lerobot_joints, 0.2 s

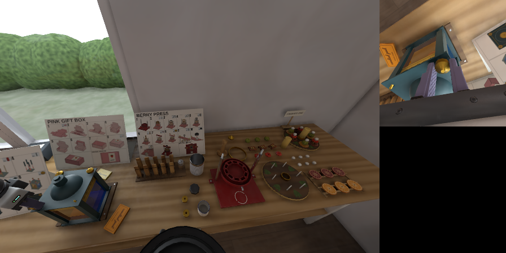R joints -113 106 97 92 68 77 -141, 487 496 197, 14 -4 -99, 25 97 0, 24. Torso joints 673. Base. Head -7 39. Camera 255 -11 676, 77 -9 -63, -12 -99 0
{"j1.pos": -112.6, "j2.pos": 106.3, "j3.pos": 96.7, "j4.pos": 91.6, "j5.pos": 68.4, "j6.pos": 76.6, "j7.pos": -141.4, "grip.pos": 22, "t1.pos": 673.1, "forward.pos": 0.0, "left.pos": 0.0, "turn_left.pos": 0.0, "pan.pos": -7.0, "tilt.pos": 38.9}

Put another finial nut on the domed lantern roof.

{"j1.pos": -112.5, "j2.pos": 106.2, "j3.pos": 96.9, "j4.pos": 91.6, "j5.pos": 68.5, "j6.pos": 76.5, "j7.pos": -141.4, "grip.pos": 33, "t1.pos": 673.0, "forward.pos": 0.0, "left.pos": 0.0, "turn_left.pos": 0.0, "pan.pos": -7.1, "tilt.pos": 38.9}
